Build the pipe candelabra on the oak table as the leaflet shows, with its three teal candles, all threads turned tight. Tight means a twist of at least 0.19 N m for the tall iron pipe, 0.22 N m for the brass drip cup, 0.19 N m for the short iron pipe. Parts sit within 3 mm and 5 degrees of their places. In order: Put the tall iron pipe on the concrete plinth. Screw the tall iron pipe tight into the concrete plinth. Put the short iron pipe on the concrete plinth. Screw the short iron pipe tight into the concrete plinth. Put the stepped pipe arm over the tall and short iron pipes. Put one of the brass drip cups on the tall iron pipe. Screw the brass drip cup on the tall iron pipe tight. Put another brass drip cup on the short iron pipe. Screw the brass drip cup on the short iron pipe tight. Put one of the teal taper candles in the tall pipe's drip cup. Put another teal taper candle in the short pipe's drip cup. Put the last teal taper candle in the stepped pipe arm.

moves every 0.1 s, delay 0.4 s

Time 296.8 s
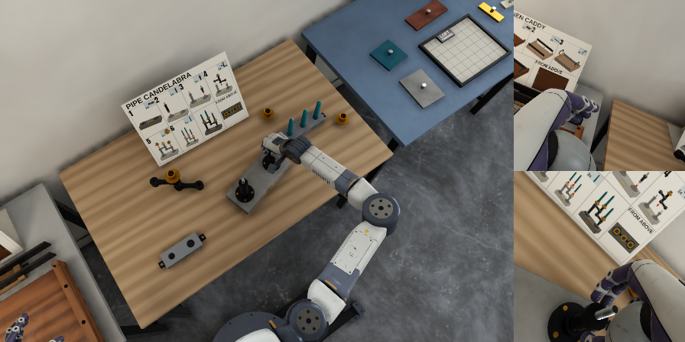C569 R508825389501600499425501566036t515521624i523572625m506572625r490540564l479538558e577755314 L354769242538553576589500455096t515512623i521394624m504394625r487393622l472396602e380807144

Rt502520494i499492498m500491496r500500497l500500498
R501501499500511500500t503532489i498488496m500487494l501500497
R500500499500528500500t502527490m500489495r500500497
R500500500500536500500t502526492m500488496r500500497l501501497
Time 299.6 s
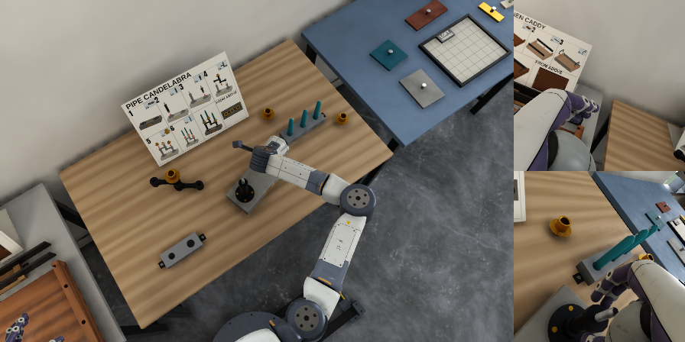C569 R507825389500600500527500596036t514520624i523572625m505572625r490541557l478541552e571759318 L354769242538553576589500455096t515512623i521394624m504394625r487393622l472396602e379808144

R501501501500464500500r500500502
R501500501500466501500r500500502l500500502
R501500501500467501500m500499500r500500502l500500502
R500499501500466501500t500504500i500496500m500495500
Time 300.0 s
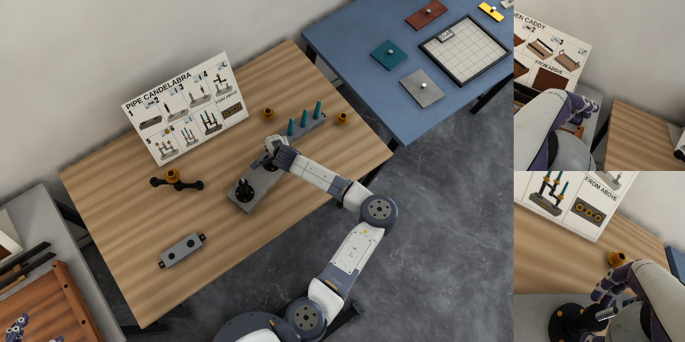C569 R508825388501600499459501591037t515521624i524573625m506572625r490540563l479539556e579758313 L354769242538553576589500455096t515512623i521394624m504394625r487393622l472396602e379808144

R499500500500464501500
R499500500500463501500t500504500i500496500m500495500
R499500500500470500500t500504500i500496500
R500500500500484500500t501509498i499497499m500496498r500500499
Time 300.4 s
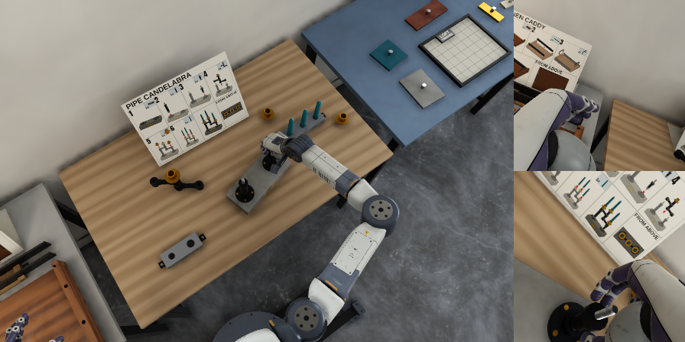C569 R508825389500600500416501554035t515521624i524572625m506571625r490540566l478539559e577759314 L354769242538553576589500455096t515512623i521394624m504394625r487393622l472396602e379808144

R500500500500503500500t502521494i499492498m500491496r500500497l501501498
R500500499500521500500t502525492i498490497m500489495
R500499499500533500500t501519495i499492498m500492497r500500497l501501497
R500499500500537500500t502518495m499491497r500500497
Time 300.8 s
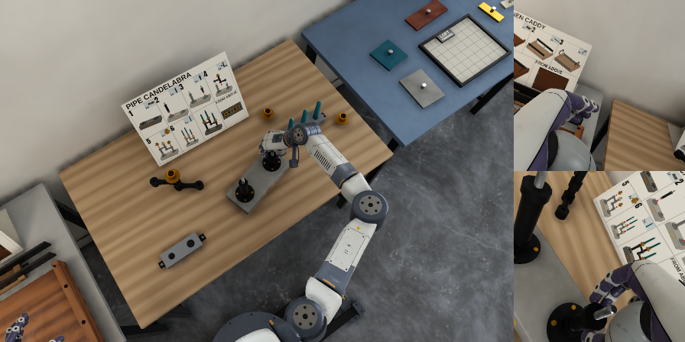C569 R508825389500600500401500517028t515524624i524568625m506567625r490540566l478539559e571762319 L353769242538553576589500455096t515512623i521394624m504394625r487393622l472396602e379808144

R499499500501536500500t503520494i499491498r500500497l500500498
R499500500501534500500t503522493m499490496r500500497l500500498
R499500500500533500500t503524493i498489497m500488496r500500497l500500498
R499500500500535500500t504522493l500501498
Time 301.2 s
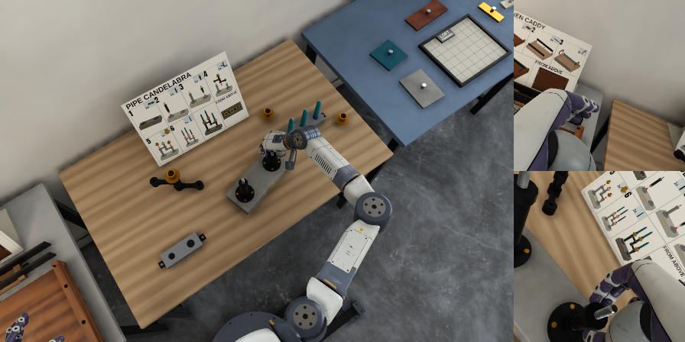C569 R508825389500600499412500548025t514526624i524567625m507567625r490540563l479540557e577759314 L354769242538553576589500455096t515512623i521394624m504394625r487393622l472396602e379808144

R499500500500537500500t504521494i499490498m500489497r500501497l500501498
R499499500500539500500t503518495i499491498m500490497l500501498e489500509
R499500500500544500500t503517495i499492498m500491497l500501498
R499500501500553499500t503514496i499494498m500492497r500501499
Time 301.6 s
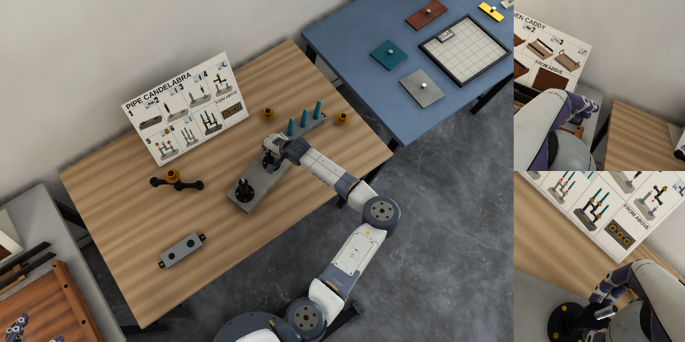C569 R508825389500600500447500585025t514527624i524567625m506566625r490540559l479540554e579758313 L354769242538553576589500455096t515512623i521394624m504394625r487393622l472396602e379808144

R499500501500558499500t503513497i499495499m500494498e460503525
R499500501500559499500t503513497r499502499
R499500501499559499500t503515497m500494498
R499500501499558499500t503514497
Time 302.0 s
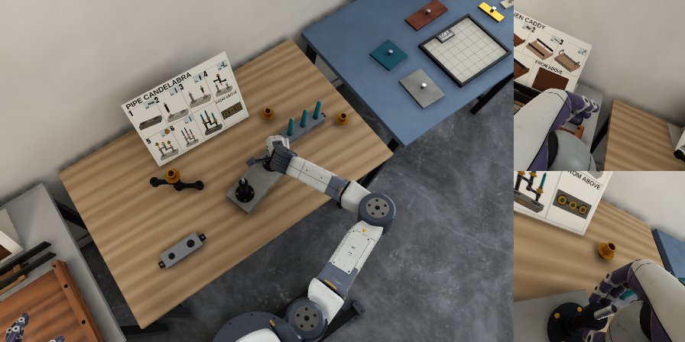C569 R508825389499600500506500600025t514526624i524567625m506566625r490541557l478542551e572759318 L354769242538553576589500455096t515512623i521394624m504394625r487393622l472396602e379808144

R499500500499541499500t502506499i500498499m500497499e462503513
R499500500499518499500t501500500i500501500m500501500r501499500
Rt501497500i500503500m500502500
Rt501495500i500505500m500504500
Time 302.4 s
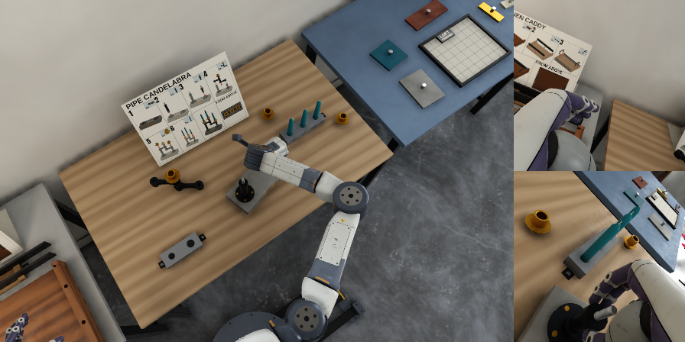C569 R508825389499600500580500560026t513525624i524566625m506566625r490543556l478542551e552762327 L353769242538553576589500455096t515512623i521394624m504394625r487393622l472396602e379808144

hold
Rt500498500
Rt501500500m500503500r500498503l500498504
R500500500500483500500i500501500m500502500r499499506l500499503
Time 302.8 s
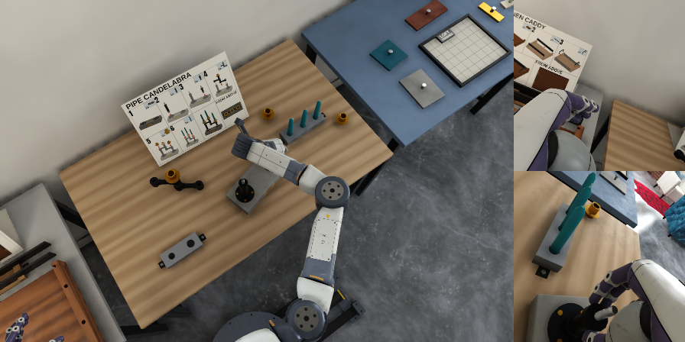C569 R508825389500600500593500537030t513523624i524569625m506568625r491542556l478542551e548762329 L354769242538553576589500455096t515512623i521394624m504394625r487393622l472396602e379808144

R501500500500460501500r499499505l501498505
R502500500500446501500l500500503
R501500499500441500500t501500500r500501504l500500503
R500500499500441500500l500500502
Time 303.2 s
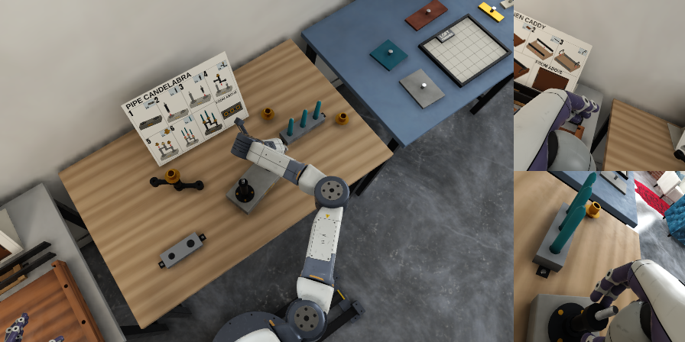C569 R507825389500600500592500539037t514520624i524572625m506572625r491541558l478541553e550762328 L353769242538553576589500455096t515512623i521394624m504394625r487393622l472396602e379808144

R500500499500440500500r500500502e540493476
R500500499501446501500r500500502l500500501
R500499500501456501500r500499501
R501500500500461501500l501500501
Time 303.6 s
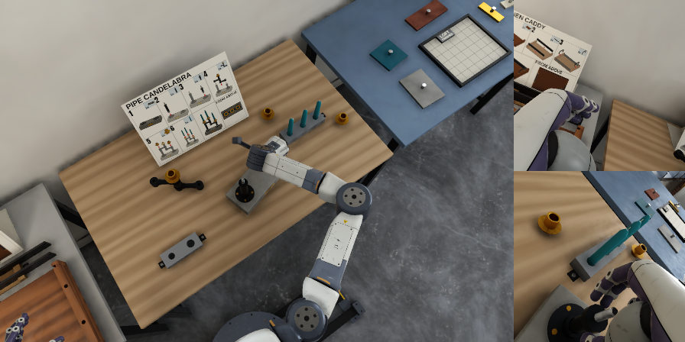C569 R508825389500600499538500593037t515520624i524573625m506573625r490541563l478540557e569760320 L354769242538553576589500455096t515512623i521394624m504394625r487393622l472396602e379808144

R500500500500463501500
R501500501500465501500
R501500501500466501500l500499501
R500500501500466501500t500505500i500496500m500495500
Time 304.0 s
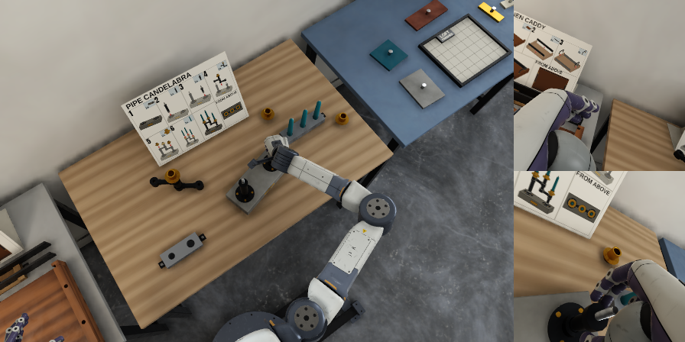C569 R508825389501600500465501594037t515520624i524573625m506573625r490540566l478540558e578758313 L354769242538553576589500455096t515512623i521394624m504394625r487393622l472396602e379808144

R500500500500465500500
R499500500500463500500i500496500m500495500
R499500500500464501500t500501500i500499500m500499500
R499500500500476501500t501510498i499496499m500495498r500500499l500500499
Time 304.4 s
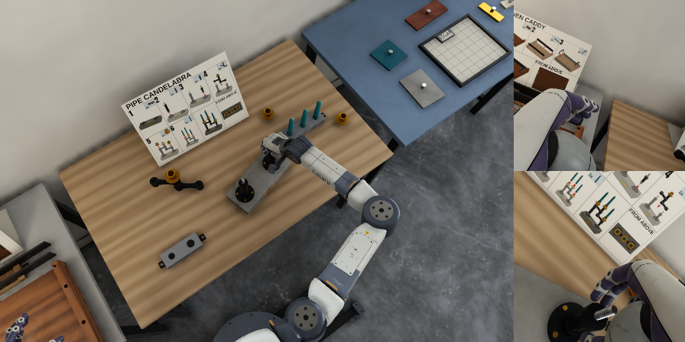C569 R508825389500600500423500564037t515521624i524573625m506573625r490540566l479539559e578759314 L354769242538553576589500455096t515512623i521394624m504394625r487393622l472396602e379808144

R500500500500493500500t502523494i498491498m500490496r500500497l501500497
R500500500500513499500t503531489i498487496m499486494
R500500500500529500500t502528490r500500497l501501497
R500500500501536500500t502526491i499487497m500487495r500500497l501501497
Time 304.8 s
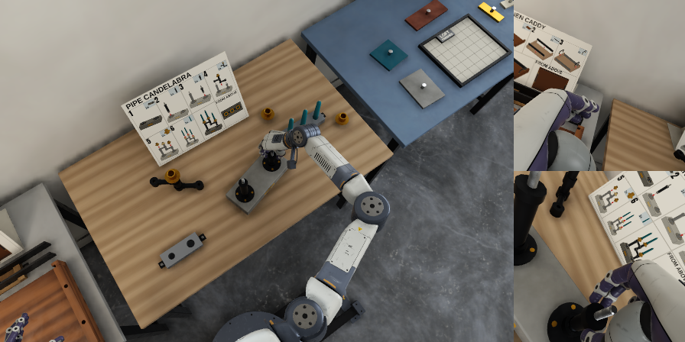C569 R508825389500600500401500517028t516524624i524568625m506567625r490540566l478539560e571762318 L353769242538553576589500455096t515512623i521394624m504394625r487393622l472396602e379808144

R499499500501536500500t501524492i499488497m500488496
R499500500500535500500t501521493i499489497m500489496r500500497l500500498
R499500500500534500500t501518495i498492498m500491497l500500498e505494497
R499500500500534500500t502515496i499494499m500493498r500501497l500500498
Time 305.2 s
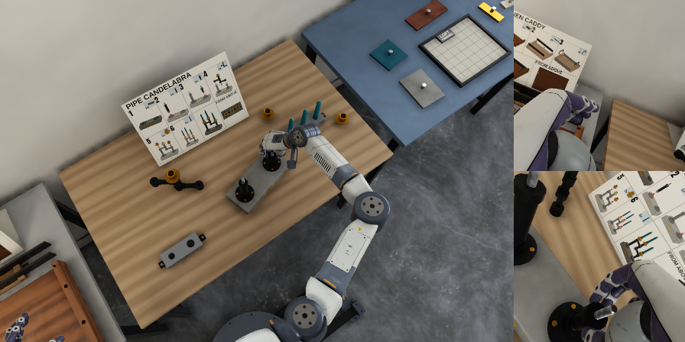C569 R508826389500600500409500542025t516527624i523567625m505566625r490540562l479540556e576760315 L354769242538553576589500455096t515512623i521394624m504394625r487393622l472396602e379808144

R500500500500536500500t502512497i499495499m500494498l500501498
R500500501500538500500t503511497i499496499m500495498
R500500501500541500500t502509498r500501499l500501499
R499500500500549500500t502510498l500501499e475502518
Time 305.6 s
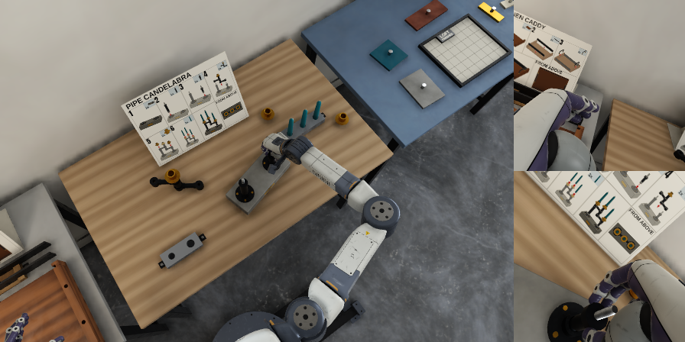C569 R508826389500600500441500581025t514526624i524567625m506566625r490540559l479540553e579758313 L354769242538553576589500455096t515512623i521394624m504394625r487393622l472396602e379808144

R499500501499556500500t502515497i499494499m500493498r499501499
R499500501499560499500t503517495i499493498m500492497r499501499
R500500500499560499500r499501499e451506525
R500500500500559499500t504516496i499495499m500493498r500501499
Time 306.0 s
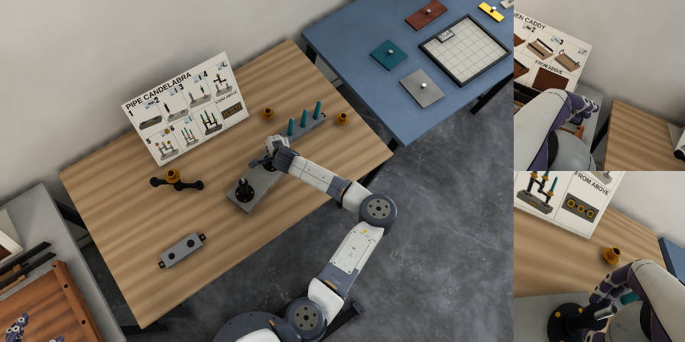C569 R508826389499600500495500600026t515525624i524567625m506567625r490541557l478541552e574759317 L354769242538553576589500455096t515512623i521394624m504394625r487393622l472396602e379808144

R499500500499552499500t502511498i500497499m500496499r500501500
R499500500499531499500t501503500i500499500m500499500r500500501
R500500500499503499500t500498500i500501500m500501500r500499500
R500500500499473500500t501496500i500503500m500503500
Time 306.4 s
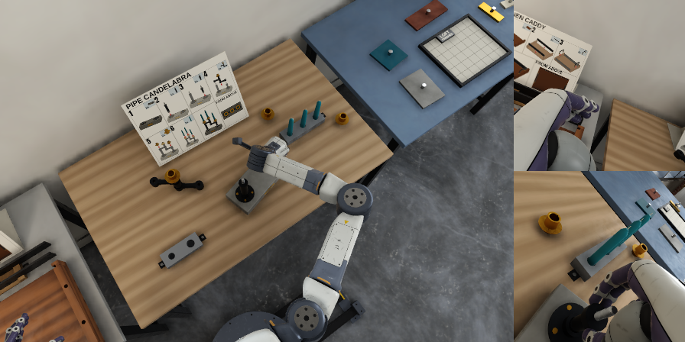C569 R508826389499600500573501569026t514525624i524566625m506566625r490542556l478542551e555761326 L353769242538553576589500455096t515512623i521394624m504394625r487393622l472396602e379808144

R500500500499452500500t501496500i500504500m500504500e540490486
R501500499499443500500
R501500499499442500500i500502500m500502500r500499502l500499501
R501501499500441500500t501500500i500502500m500502500r500499504l501497503
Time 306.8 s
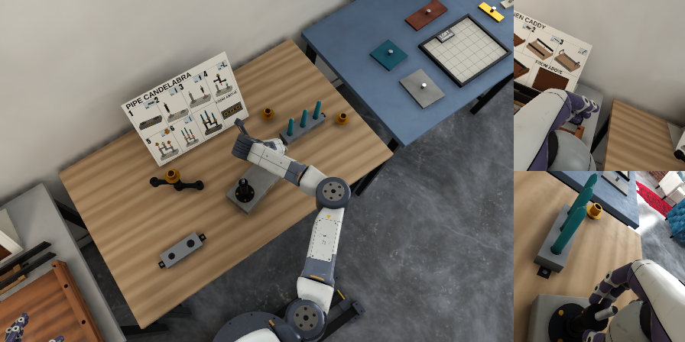C569 R508826389500600501589500545029t513523624i524567625m506568626r490542556l478542551e553762327 L353769242538553576589500455096t515512623i521394624m504394625r487393622l472396602e379808144

R500501499500443500500l501498505
R501500499500451500500r500500506l500499503
R501500500500458501500r500500505l500500502
R501500500500462501500r500500504l500501503
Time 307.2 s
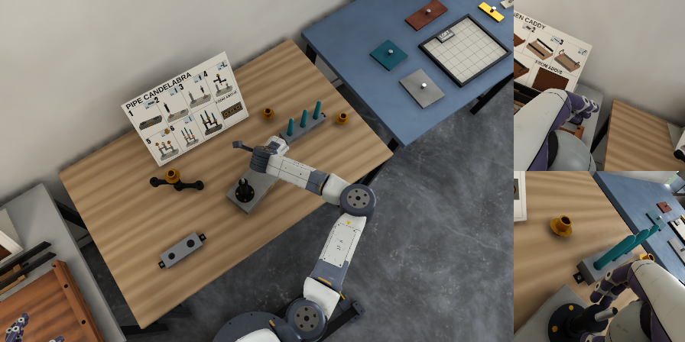C569 R507825389500600500516500599036t514520624i524571625m506572626r490541558l478540552e571759318 L353769242538553576589500455096t515512623i521394624m504394625r487393622l472396602e379808144

R501500501500465501500
R501500501500466501500r500500502l500500502e499497502
R501501501500466501500t500501500m500498500l501499502
R500499501500466501500t500505500i500496500m500494500
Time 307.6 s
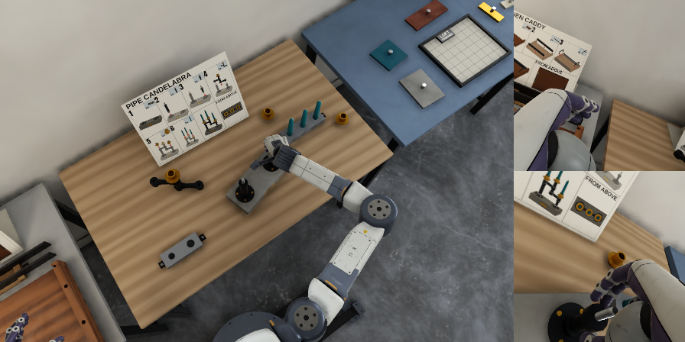C569 R507826388501600500452500588037t515521624i524572625m506573626r490540564l478539556e579759313 L353769242538553576589500455096t515512623i521394624m504394625r487393622l472396602e379808144

R500500500500464500500
R499500500500463500500t500505500i500496500m500495500
R499500500500470500500t500503499i500499500m500498499
R500500500500484500500t501515496i499494499m500493497r500500498l500501498
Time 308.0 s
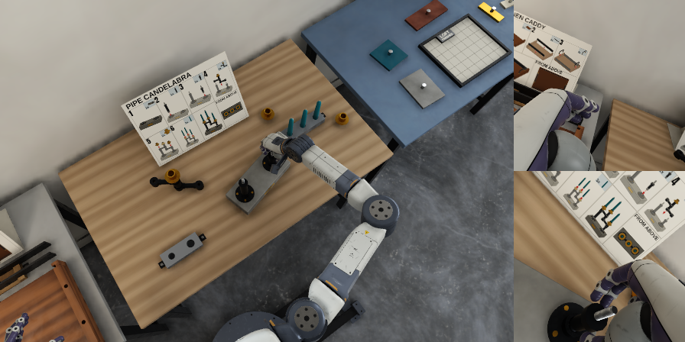C569 R508826389500600500419500559036t515521624i524572625m506572626r490540566l479539559e577759314 L353769242538553576589500455096t515512623i521394624m504394625r487393622l472396602e379808144

R500500500500503500500t502527491i498489497m499488495r500500497l500500497
R500500500500522500500t502528490i498488496m499487495
R500500500500533500500t502527491i499488496r500500497l501500498
R500499500500536500500t502525492r500500497l501501498
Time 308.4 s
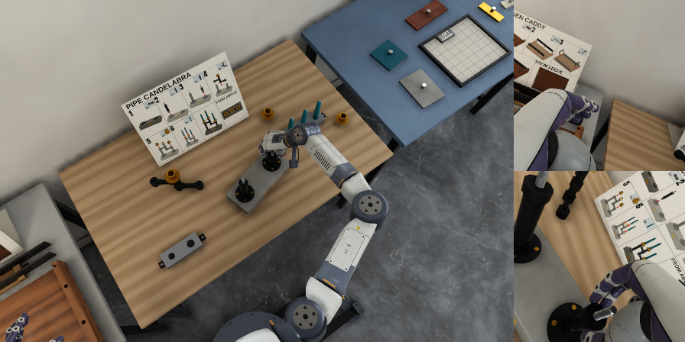C569 R508825389500600500401500517028t516524624i524568625m506567625r490540566l479539559e571761319 L353769242538553576589500455096t515512623i521394624m504394625r487393622l472396602e379808144

R499500500500535500500t502524493i499489497m500489496l501501498
R499500500500535500500t502522494i498491498r500500497l500500498
R499500500500534500500t502520494i498492498m500491497l500500498
R499500500500535500500t502517495i499493498m500492497r500501497l500500498
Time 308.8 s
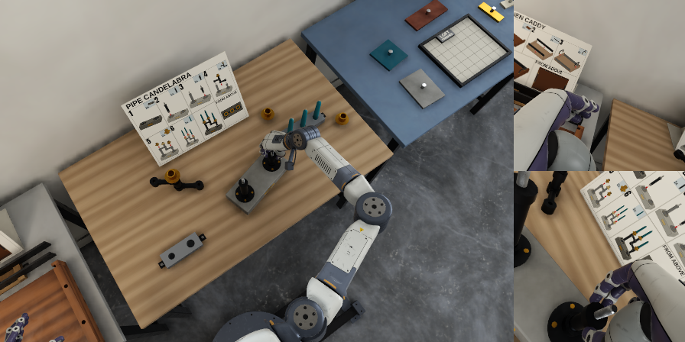C569 R508826389500600500412500548025t515527624i524567625m505566625r490540562l479539556e577759314 L354769242538553576589500455096t515512623i521394624m504394625r487393622l472396602e379808144

R499500500500538500500t502515496i499494499m500493498r500501497l500501498
R499500500500539500500t502513497m501494498
R499500500500544500500i499495499r500501498l500501499
R499500501500553500500l500501499e471503520
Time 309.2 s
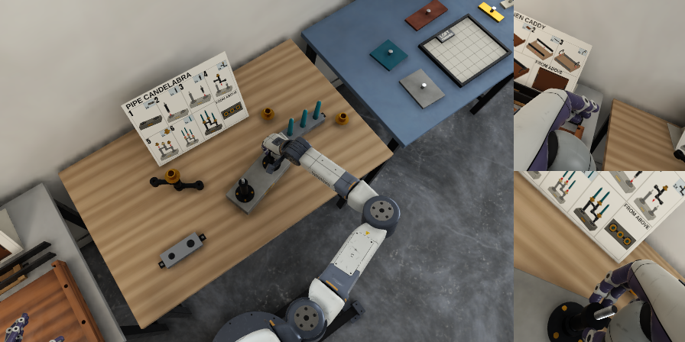C569 R508826389500600500453501588025t514526624i524567625m506566625r490540559l479540553e579758313 L354769242538553576589500455096t515512623i521394624m504394625r487393622l472396602e379808144

R499500501500558499500t502513497r499501499
R499500501500559499500r499502499
R499500501499559499500t503513497i499496499e450507523
R500500501499559499500t503512497m499495498r500501500
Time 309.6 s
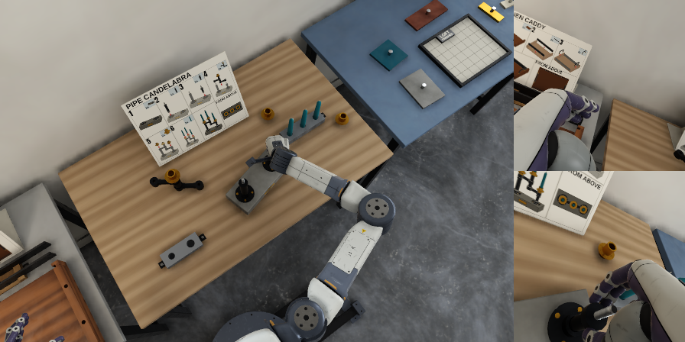C569 R508826389499600500517500599026t514526624i524567625m507566625r490542556l478541551e572759318 L354769242538553576589500455096t515512623i521394624m504394625r487393622l472396602e379808144

R499500500499542499500t502505499i500498499m500498499
Rt501500500i500501500m500501500r500499500
R500500500499487500500t501497500i500503500m501502500
R501500500499461500500t500495500i500505500m500504500e532492490
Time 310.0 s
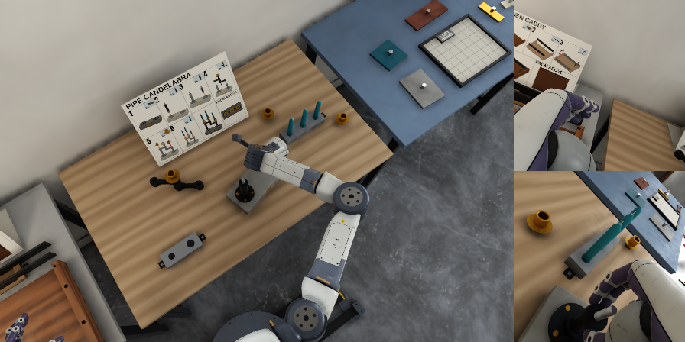C569 R508826389499600501580500560026t513525624i523567625m507566625r490543556l478542551e552763327 L353769242538553576589500455096t515512623i521394624m504394625r487393622l472396602e379808144

R501500499499446499500i500503500
R501500498500443499500m500503500
R501501498500459500500t501499500i500501500r500498503l500499501
R501501499500482500500t502500500r500498506l501498505
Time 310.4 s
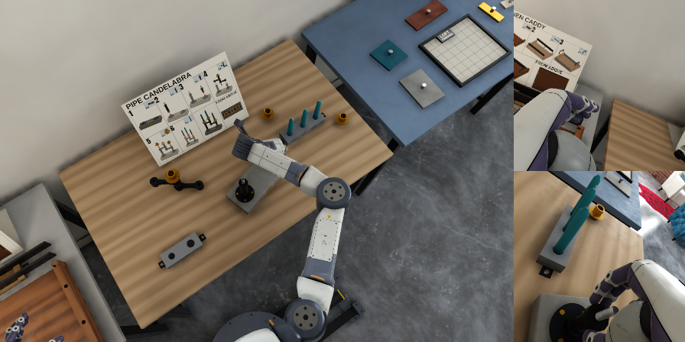C569 R507826389499600501585500553031t513523624i523569625m507569626r490542556l478542551e555762326 L353769242538553576589500455096t515512623i521394624m504394625r487393622l472396602e379808144

Rr500499505l500498504
Rr500500503
R500500500500500501500r500500502l501498503
R500500500499483501500t500501500r500500502l501499503
